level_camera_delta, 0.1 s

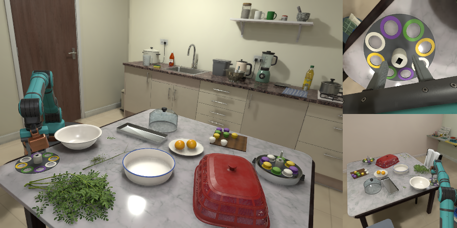R -594 596 951, 0 100 0, 85 0 52, 52. Base. Camera 654, 3 34 94, 100 -9 0

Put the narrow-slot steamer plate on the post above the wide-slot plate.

R499516498
